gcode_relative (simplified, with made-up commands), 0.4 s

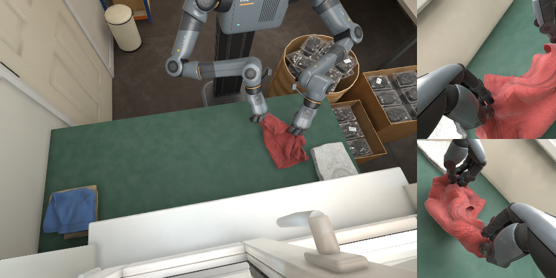R 491 -57 123, -1 -1 -100, 98 20 -1, 0, tips 18 44 121, 25 60 125, 6 58 125, -13 52 121. L 576 92 103, 0 0 -100, -86 51 0, 0, tips 16 -40 122, 24 -55 124, 6 -55 125, -13 -49 121. Base. Camera 901 -366 974, -37 8 -93, 19 98 1

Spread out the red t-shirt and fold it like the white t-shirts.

T1 G91 G1 X-6.2 Y3.5 Z-16.1 A0.4 B-0.5 C-0.1 S0.0
T2 G91 G1 X-18.3 Y17.8 Z-27.5 A-0.2 B-0.1 C11.5 S0.0
